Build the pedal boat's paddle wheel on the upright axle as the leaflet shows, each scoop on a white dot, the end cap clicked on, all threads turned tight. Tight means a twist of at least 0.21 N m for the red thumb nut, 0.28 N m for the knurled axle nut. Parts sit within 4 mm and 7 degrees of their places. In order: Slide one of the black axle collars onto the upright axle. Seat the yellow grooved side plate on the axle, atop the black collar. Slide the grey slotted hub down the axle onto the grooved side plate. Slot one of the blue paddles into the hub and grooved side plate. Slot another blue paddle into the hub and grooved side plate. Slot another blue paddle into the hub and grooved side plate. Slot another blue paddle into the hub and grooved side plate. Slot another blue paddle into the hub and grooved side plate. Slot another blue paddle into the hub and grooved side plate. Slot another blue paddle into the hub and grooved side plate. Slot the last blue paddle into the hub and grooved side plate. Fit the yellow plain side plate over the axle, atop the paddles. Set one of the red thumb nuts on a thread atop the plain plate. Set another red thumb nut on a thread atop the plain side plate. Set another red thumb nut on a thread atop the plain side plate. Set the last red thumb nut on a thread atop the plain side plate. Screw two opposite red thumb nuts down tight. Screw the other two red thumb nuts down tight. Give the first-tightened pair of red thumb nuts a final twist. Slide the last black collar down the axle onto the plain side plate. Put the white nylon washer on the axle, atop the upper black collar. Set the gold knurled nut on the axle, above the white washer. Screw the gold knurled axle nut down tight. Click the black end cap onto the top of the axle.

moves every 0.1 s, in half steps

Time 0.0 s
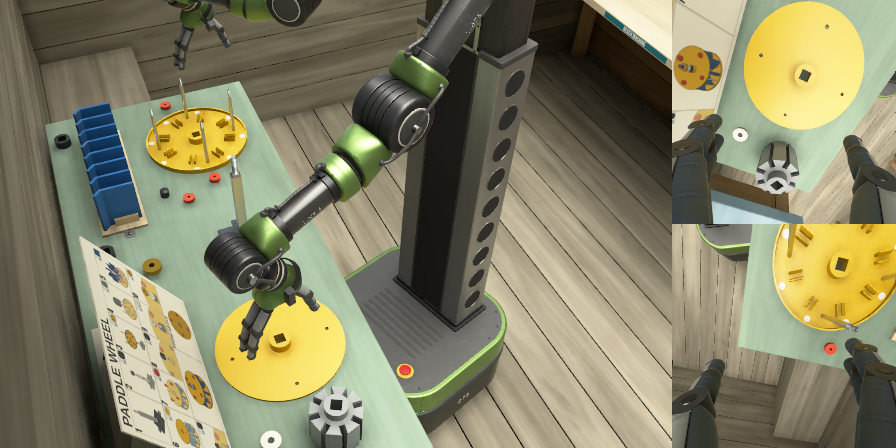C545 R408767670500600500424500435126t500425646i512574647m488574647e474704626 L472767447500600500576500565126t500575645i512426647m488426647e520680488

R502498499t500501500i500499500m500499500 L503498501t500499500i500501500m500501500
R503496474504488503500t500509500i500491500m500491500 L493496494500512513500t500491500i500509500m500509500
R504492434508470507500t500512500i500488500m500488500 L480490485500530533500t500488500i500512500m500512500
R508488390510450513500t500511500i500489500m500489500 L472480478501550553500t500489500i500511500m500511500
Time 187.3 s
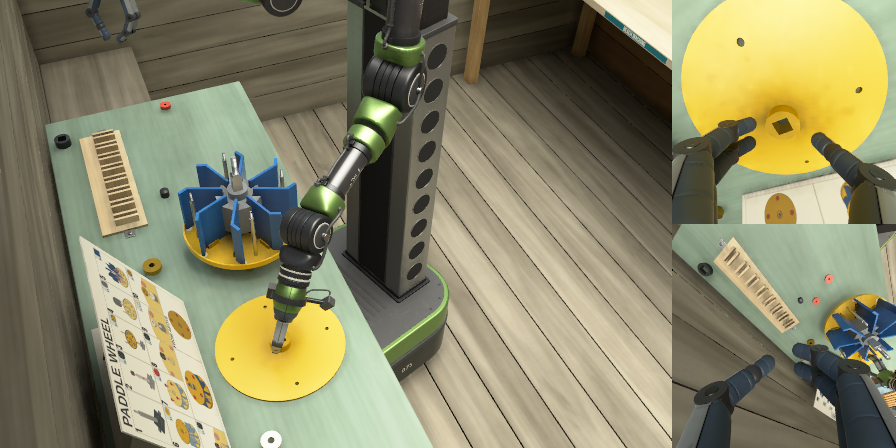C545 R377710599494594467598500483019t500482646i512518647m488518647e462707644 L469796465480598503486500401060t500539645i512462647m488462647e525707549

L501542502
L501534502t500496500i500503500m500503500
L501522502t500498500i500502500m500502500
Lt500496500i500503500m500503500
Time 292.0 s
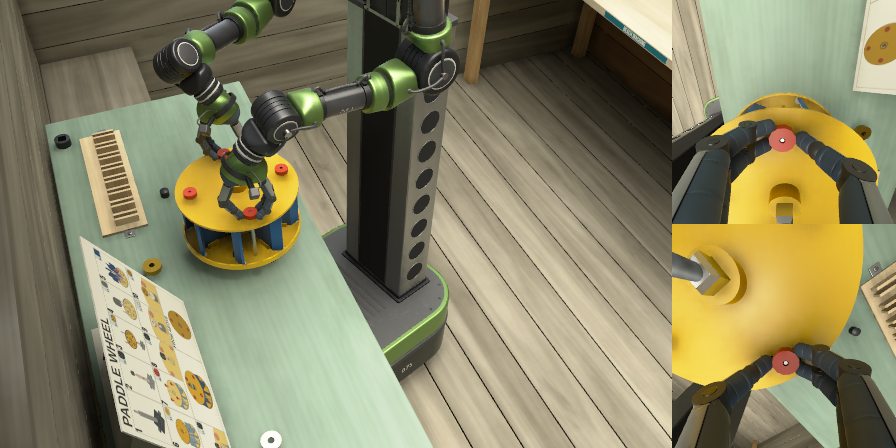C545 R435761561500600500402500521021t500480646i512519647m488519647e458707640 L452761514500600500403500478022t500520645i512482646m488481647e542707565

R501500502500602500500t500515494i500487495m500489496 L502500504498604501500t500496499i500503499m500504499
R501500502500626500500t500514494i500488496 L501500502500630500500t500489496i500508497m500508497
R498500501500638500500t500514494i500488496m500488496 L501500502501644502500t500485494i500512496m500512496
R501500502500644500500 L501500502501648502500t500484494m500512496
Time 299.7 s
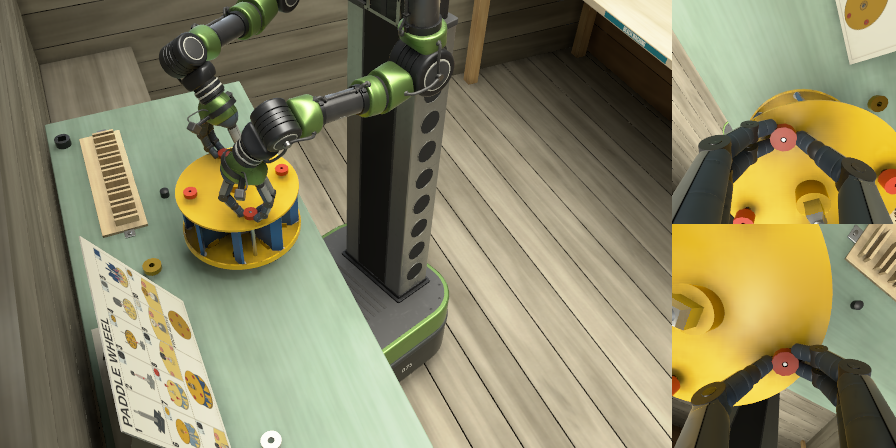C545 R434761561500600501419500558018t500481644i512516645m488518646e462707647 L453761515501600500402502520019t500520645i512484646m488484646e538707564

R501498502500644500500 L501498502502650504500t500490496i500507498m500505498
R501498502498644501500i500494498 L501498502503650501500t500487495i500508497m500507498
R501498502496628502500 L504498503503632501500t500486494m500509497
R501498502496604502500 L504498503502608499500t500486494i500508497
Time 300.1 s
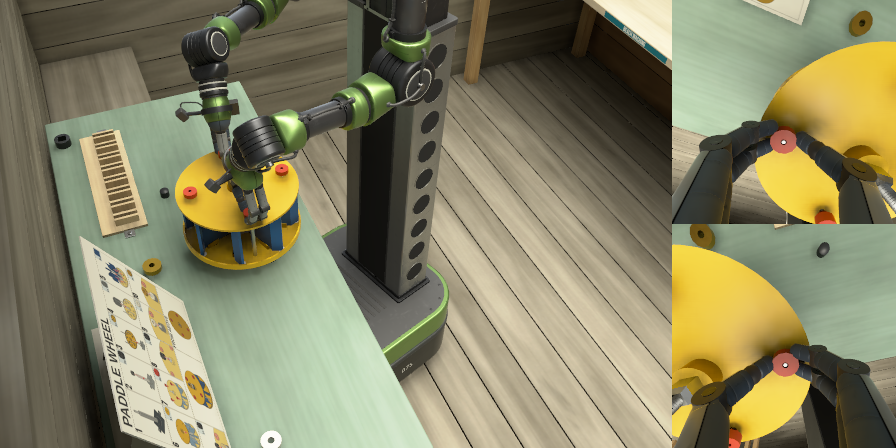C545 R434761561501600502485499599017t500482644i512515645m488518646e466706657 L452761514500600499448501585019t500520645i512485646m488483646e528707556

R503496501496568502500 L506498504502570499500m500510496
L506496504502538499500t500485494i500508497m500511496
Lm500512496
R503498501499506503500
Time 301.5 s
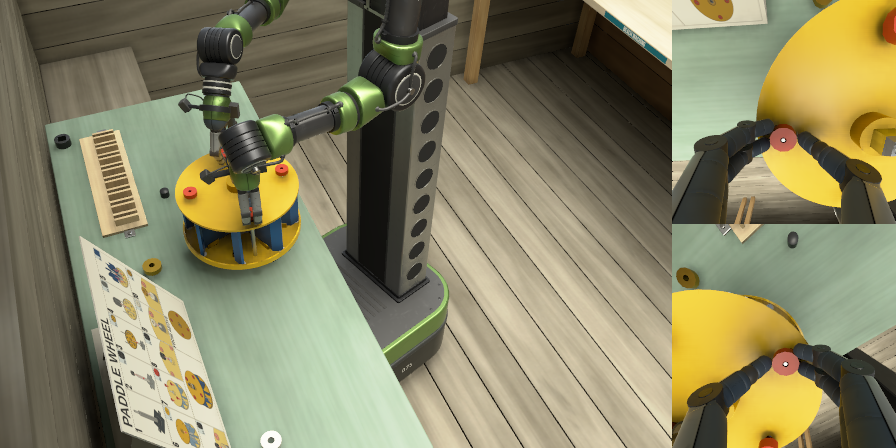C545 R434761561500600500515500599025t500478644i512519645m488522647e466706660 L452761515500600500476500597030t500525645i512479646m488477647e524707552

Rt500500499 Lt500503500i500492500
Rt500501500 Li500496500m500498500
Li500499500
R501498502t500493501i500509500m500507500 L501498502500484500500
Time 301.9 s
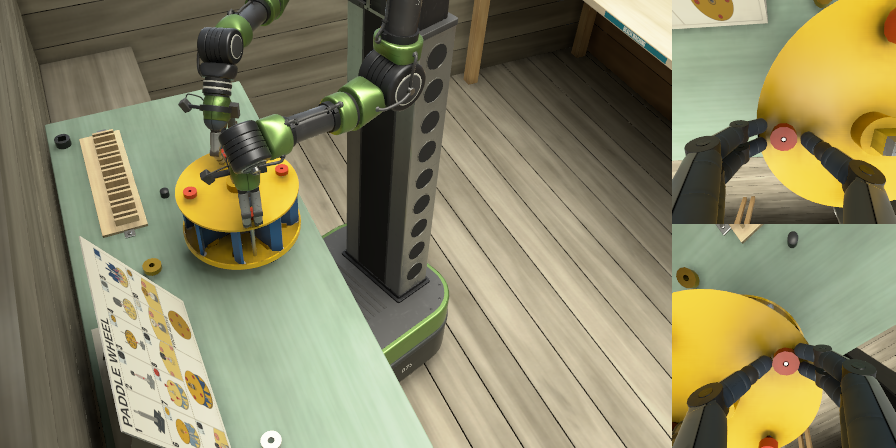C545 R434761561500600500515500599026t500478644i512520645m488523647e466706660 L452761515500600500476500597036t500527645i512474646m488474647e524707552

R501496502t500492501i500512501 L502496499500444500500
R501494502t500492501m500506500 L502494499500402500500
Ri500504501 L503494501500374500500
L501496502500364500500
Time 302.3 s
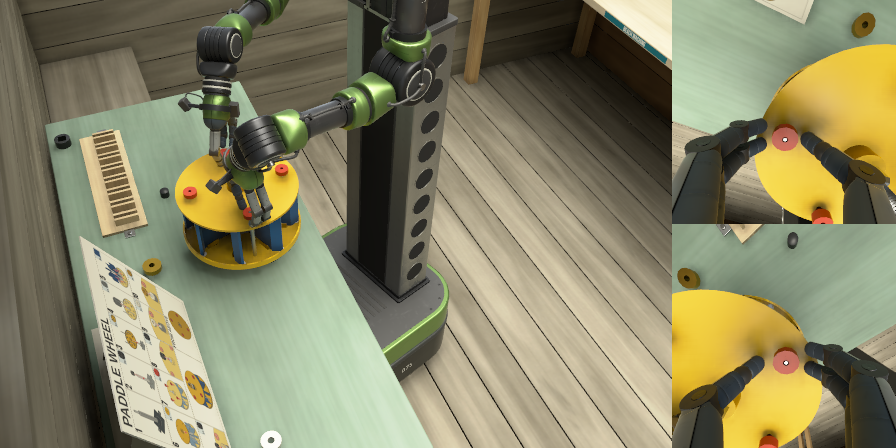C545 R434760561500600500515500599043t500470645i512531647m488529647e466706660 L453761514501600500430501571036t500527645i512474646m488474647e529707557

Rm500501500 L501498502500362500500
R501498502 L499498503498362501500
L498500501498362501500
L498500501497378504500t500494500i500506500m500507500
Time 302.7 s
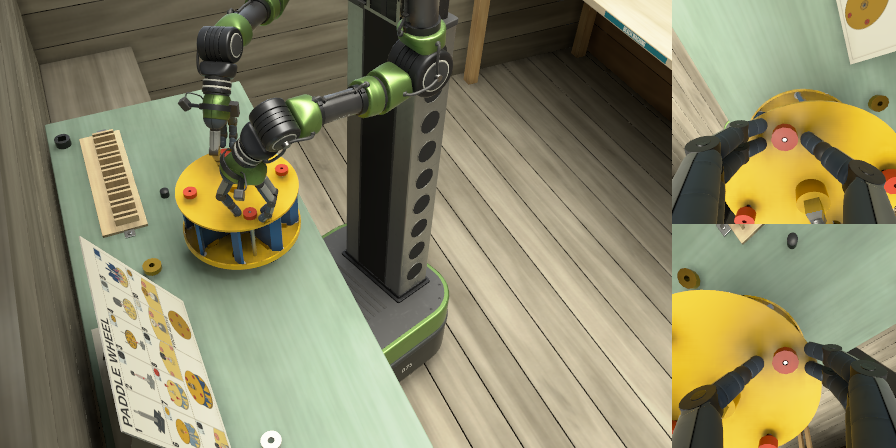C545 R434760561500600500515500599043t500469645i512530647m488530647e466706660 L453761514502600501400502501035t500527645i512474646m488474647e538707564

L498500501498418505500t500489500i500511500m500512500
L498498501t500489500i500511500m500512500
Lt500498500i500501500m500501499
Lt500494497i500503498m500505497
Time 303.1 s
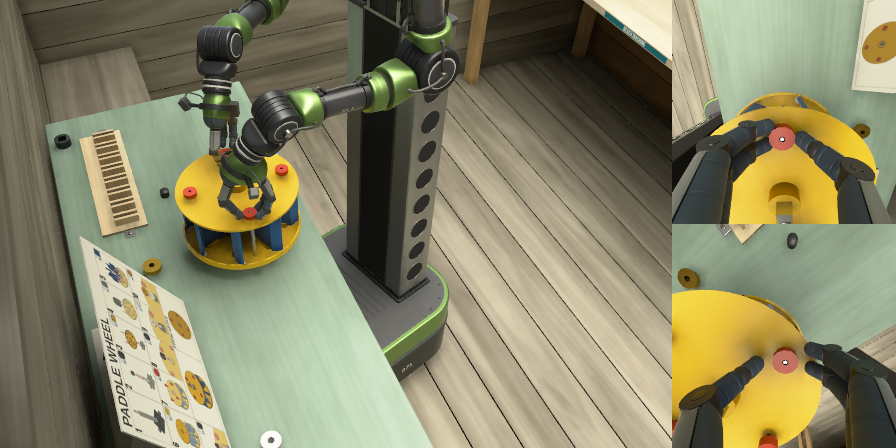C545 R434760561500600500515500599043t500469645i512530647m488530647e466706660 L452761514500600501403500475022t500520646i512481647m488481647e542707565

Lt500486494i500509496m500511495
L501500502499514498500t500486494i500510496
L503500501499548498500t500485494i500511496m500514495
L504500503500582500500t500486495
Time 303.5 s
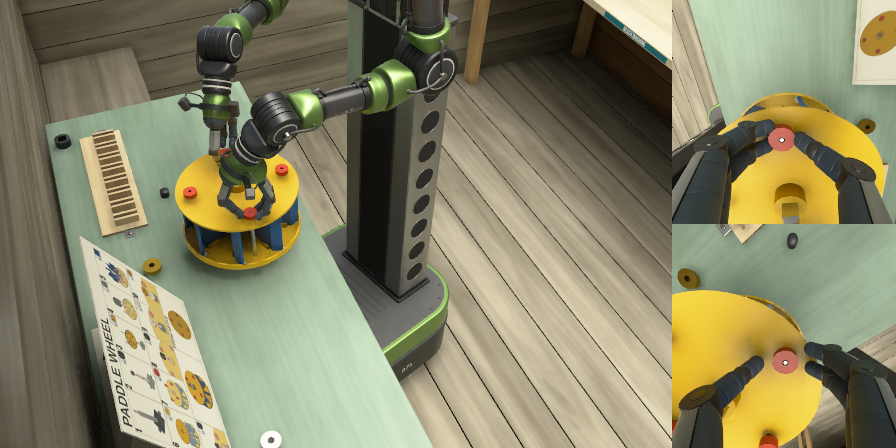C545 R434760561500600500515500599043t500469645i512530647m488530647e466706660 L452761514501600500401501488018t500518644i512482645m488483646e541707565

L503500501501604502500t500485494i500512496
L501498502499600503500t500483493i500512496m500514495
L502498499499570503500t500481491i500514495m500514495
L501498497t500479491i500515495
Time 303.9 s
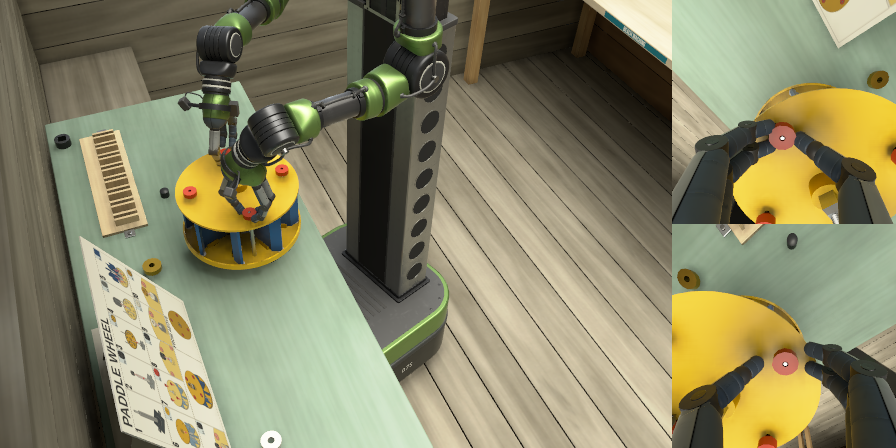C545 R434760561500600500515500599043t500469645i512530647m488530647e466706660 L452761515500600500407500536017t500518644i512482645m488485645e536707563

Li500516494
hold
hold
hold
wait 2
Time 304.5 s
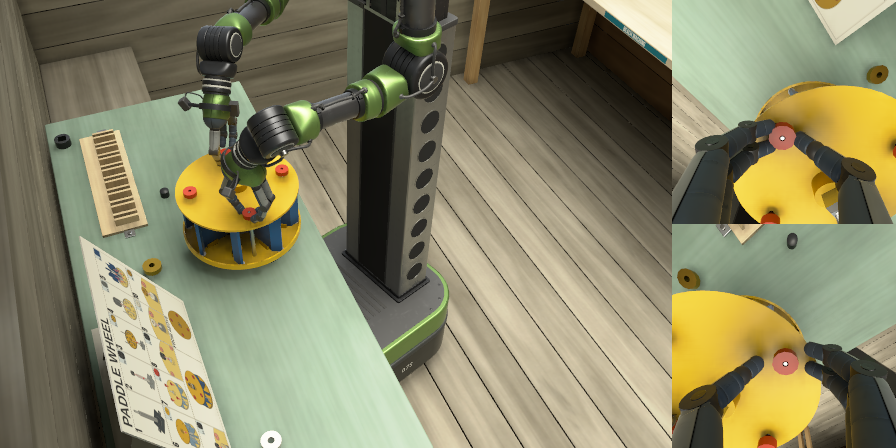C545 R434760561500600500515500599043t500469645i512530647m488530647e466706660 L452761515500600500408500538017t500518644i512482645m488485645e536707562

R504498498
hold
hold
hold
R502500499 L503498496500540500500
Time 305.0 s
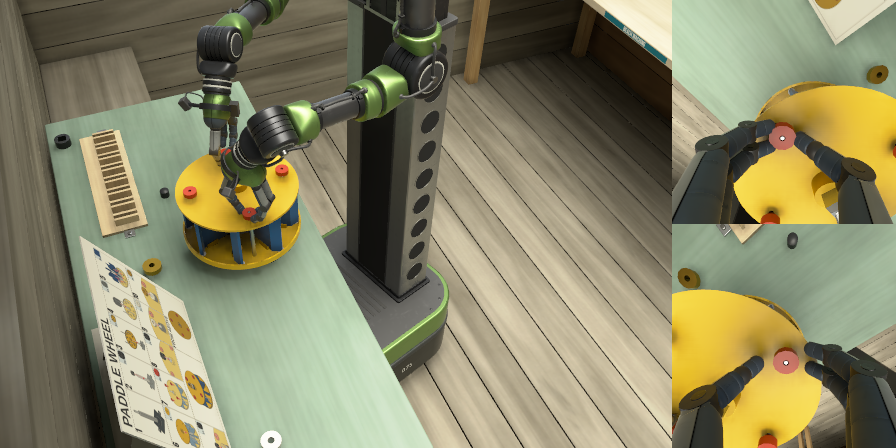C545 R434760561500600500515500599043t500469645i512530647m488530647e465706660 L452761515500600500408500539017t500518644i512482645m488485645e536707562

L504498498500576500500
L504498498500606500500
L503498496500610500500
L503498496501582502500
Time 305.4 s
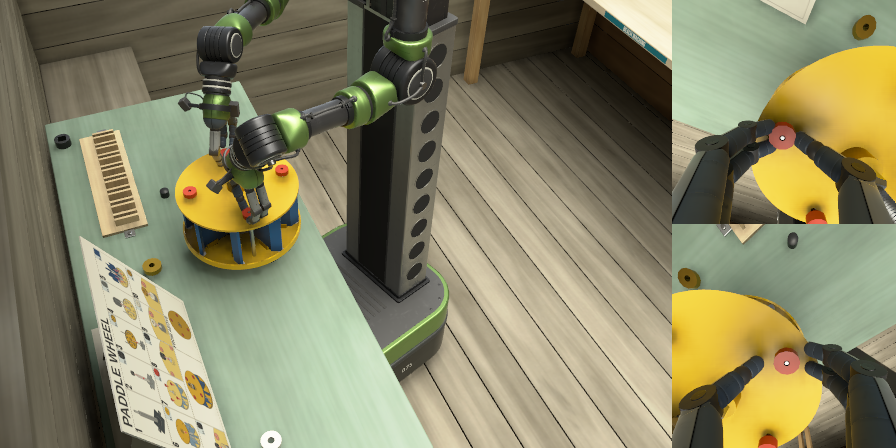C545 R434760561500600500515500599043t500469645i512530647m488530647e465706660 L452761515500600500435501576017t500518644i512482645m488486645e530708557

L503498496501548502500
Li500517494m500511496
Lm500508497
hold
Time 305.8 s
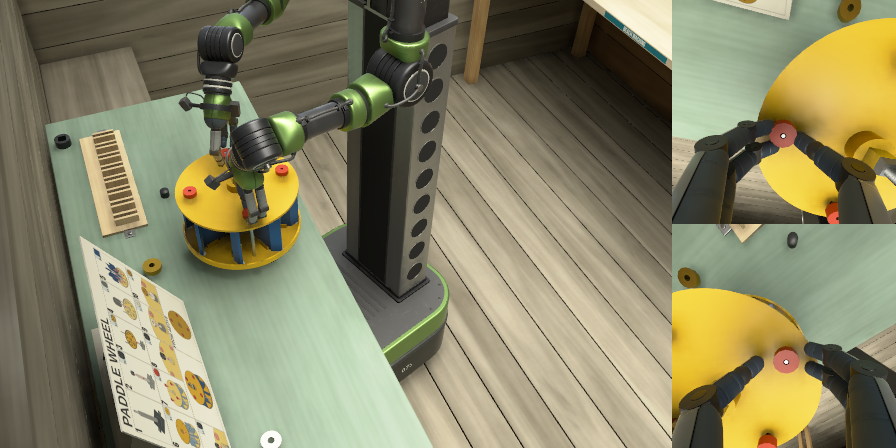C545 R434760561500600500515500599043t500469645i512530647m488530647e465706660 L453761515500600500452500588016t500518644i512482646m488489645e527707555

hold
R500500500502460499500t500502500i500498500m500498500 Lt500489496i500509497m500504499
R503500501502420499500 Lt500501500i500501500m500501500
R502500499500384500500t500505499i500496499m500496499 L497496495t500502500i500499500m500499500
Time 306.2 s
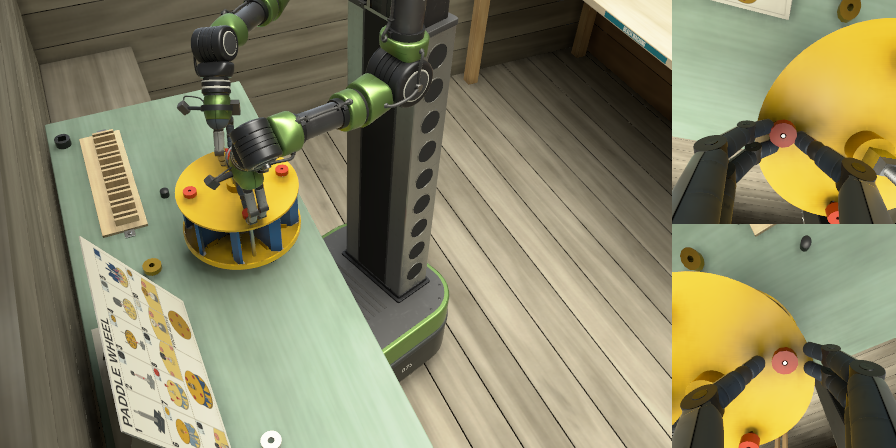C545 R434760561500600501498499600041t500471645i512529647m488529647e466706658 L453761515500600500452500588017t500519645i512481646m488488645e527707555

R502500499499370498500t500512497i500491498m500491498 L496492497t500502500i500498500m500497500
R501500497497364499500t500502500i500499500m500498500 L496492497t500503500i500496500m500496500
R502500499499362498500t500498501i500500501 Lt500506500i500493500m500487500
R502500499499360498500 Lt500511500i500492500m500483500
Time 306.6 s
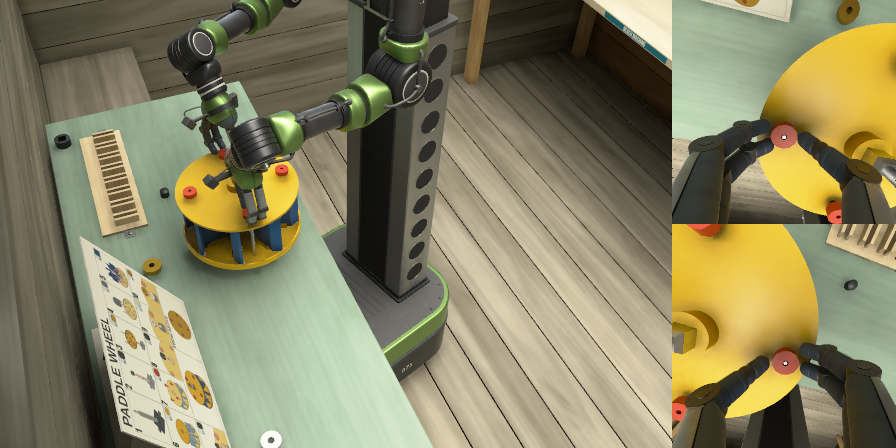C545 R435761561499600500423499564033t500475645i512526646m488525646e463707650 L452760515499600500452500588030t500525645i512476646m488480645e527707555

R503500501499364498500t500501500i500498500m500498500 Lm500484500
R504500503501396497500t500511500i500489500m500489500 Lt500504501i500496501m500492501
R504498503501440497500i500488500m500488500 Lm500498501
Rt500506500i500495500m500495500 Lm500501501
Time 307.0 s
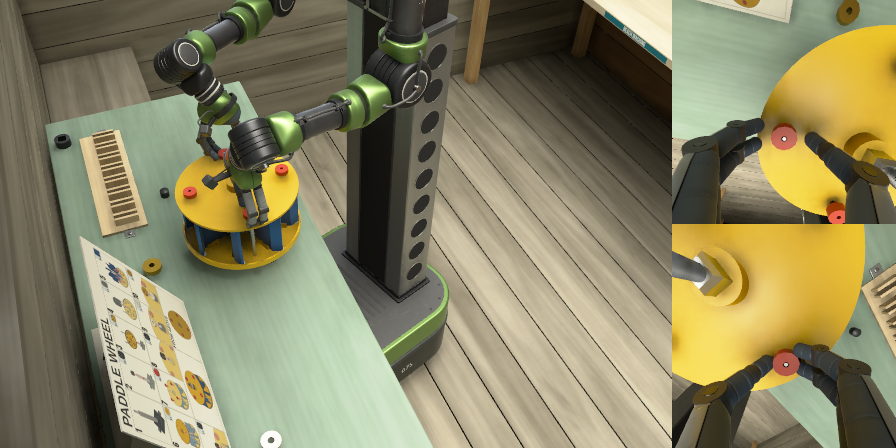C545 R435761561500600500401500515020t500481646i512518647m488519647e458707641 L452760515500600500452500588044t500531646i512470647m488469646e527707555

Rt500505497i500497498m500496497
Rt500512494i500493496m500490495
R501500502500502500500t500516492i500489495m500486494
R501500502501530502500t500513495i500491497m500489496
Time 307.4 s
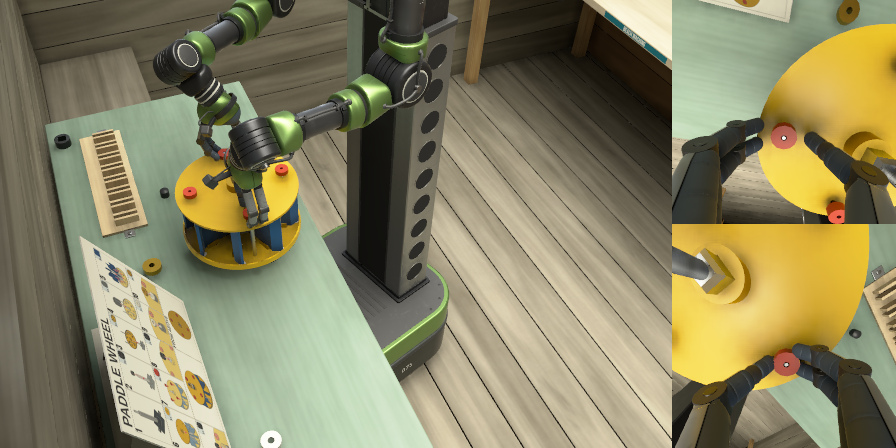C545 R435761561500600500401500514018t500483644i512517646m488519646e458707640 L452760515500600500452500588044t500531646i512470647m488470647e527707555

R501500502501566502500t500514495i500490497m500487496
R501500502500596500500t500514494i500489496m500486495
R501498502500608500500t500517493i500488496m500484495
R502498504499586498500t500519492i500489496m500481493
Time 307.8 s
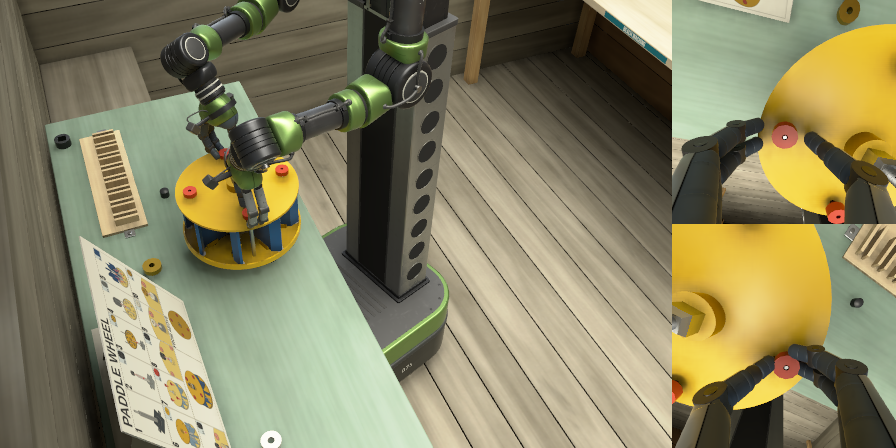C545 R434761560500600501420499560016t500483644i512512645m488520646e461707646 L452760514500600500452500588044t500531646i512470647m488470647e527707555

R503498507t500520491m500479492
Rm500477491
R506498508500508500500
hold
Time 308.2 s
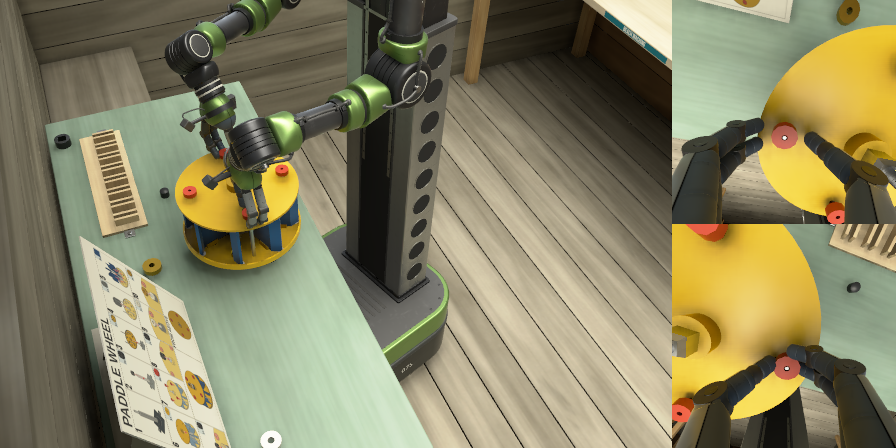C545 R434761560500600500429500571015t500484644i512511645m488521647e463707649 L452760514500600500452500588044t500531646i512470647m488470647e527707555

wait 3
R506500508500502500500
hold
L502498504
hold
Ri500494497m500476490 L502498504
hold
hold
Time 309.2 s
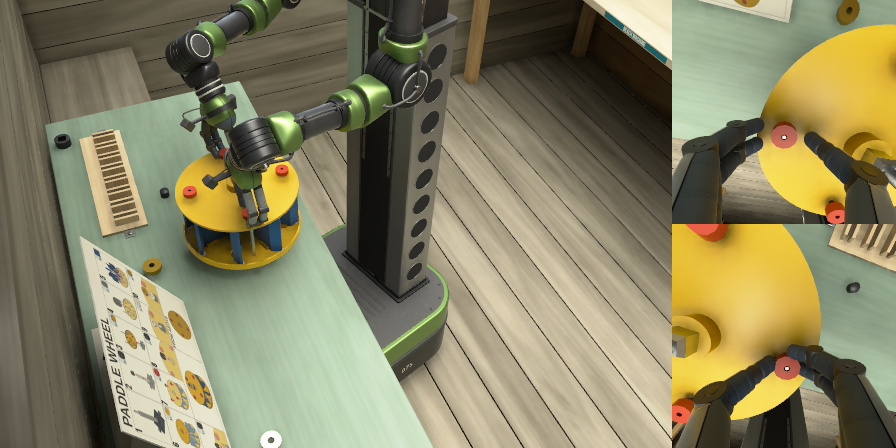C545 R434761560500600500429500571015t500484644i512512645m488521647e463707649 L452760515500600500452500588044t500531646i512470647m488470647e527707555

R506500508500540500500
R506500508502576499500
R506500508500606500500
R506498508499610498500
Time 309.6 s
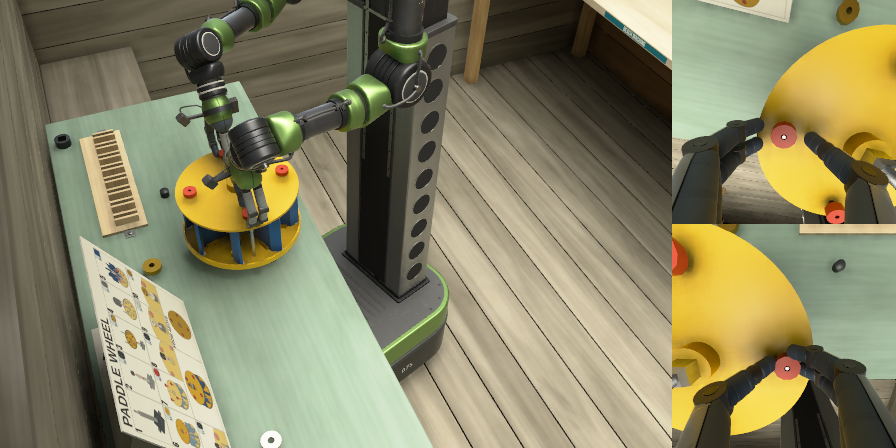C545 R434761560499600501462499592015t500484644i512512645m488521647e465707653 L452760515500600500452500588044t500531646i512470647m488470647e527707555

R507498506497582499500
R509498505
hold
Ri500494498m500474489
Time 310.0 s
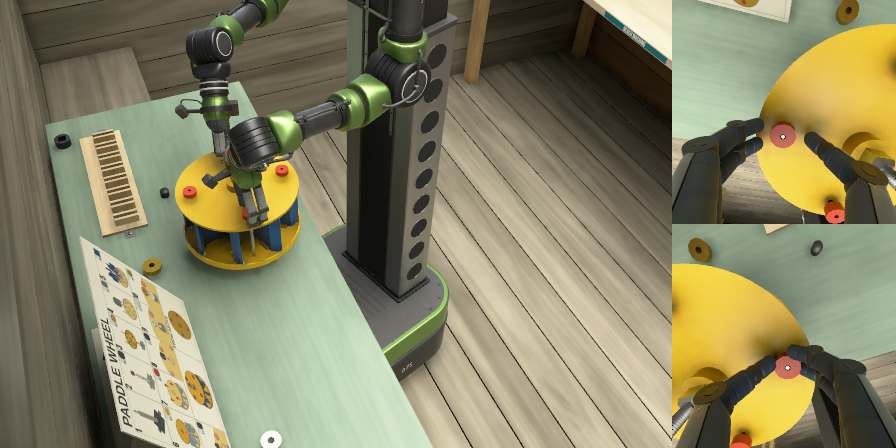C545 R434761561500600500488500599016t500484644i512511644m488522647e466706658 L452760515500600500452500588044t500531646i512470647m488470647e527707555

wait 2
Rt500510496i500498499m500486495
Rt500501500i500500499m500499500
Rt500498500i500502500m500501500
Rt500497500i500503500m500502500
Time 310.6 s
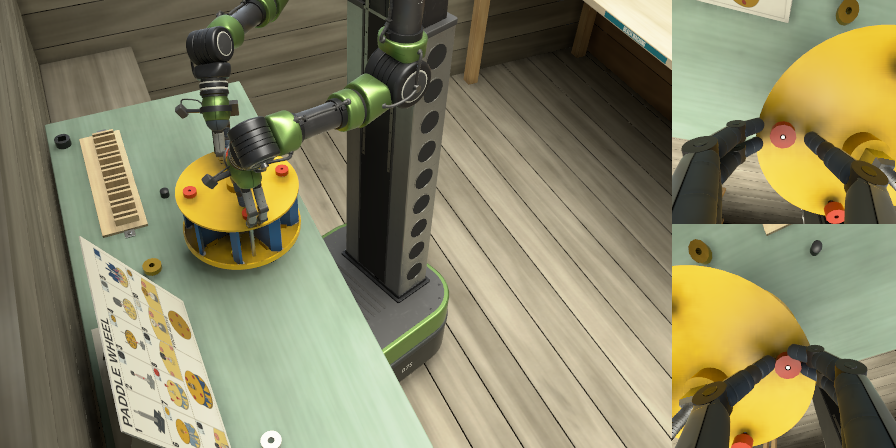C545 R434761561500600500488500599019t500482644i512513645m488524647e466706658 L452760515500600500452500588044t500531646i512470647m488470647e527707555

Rt500497500i500504500m500503500
Rt500497500
Rt500499500m500501500
Ri500502500m500499500
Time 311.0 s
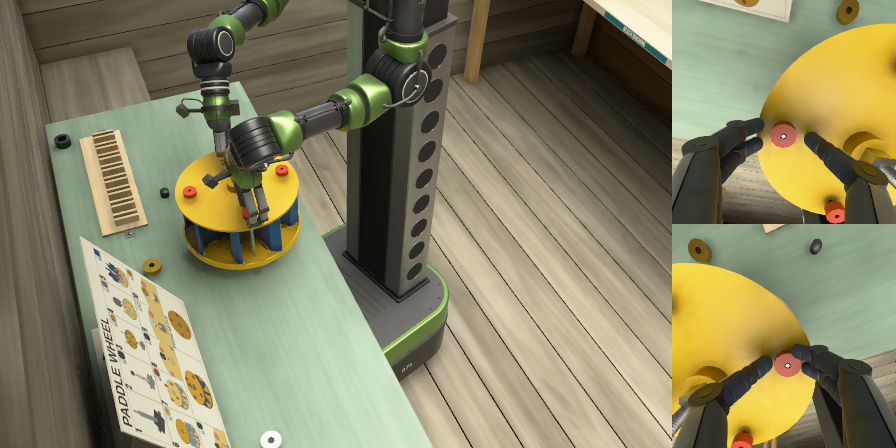C545 R434761561500600499489501599025t500479644i512516645m488526647e466706658 L452760515500600500452500588044t500531646i512470647m488470647e527707555

Rt500493501i500513501m500504500
R506496504t500491501i500516501
R504494505i500517501
Rt500495501i500507501
